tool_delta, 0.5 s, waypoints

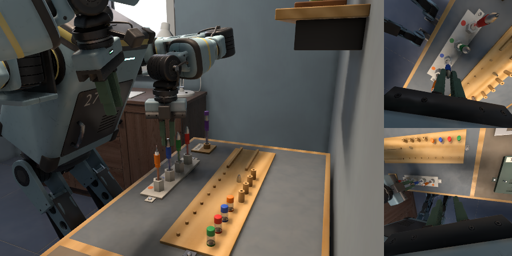R -160 132 593, 10 97 22, -16 24 -96, 26. L -76 292 821, 0 100 0, 100 0 -5, 13. Base. Camera 414, -1 30 96, 100 2 0

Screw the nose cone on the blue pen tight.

R500500500 L500500500500500487515
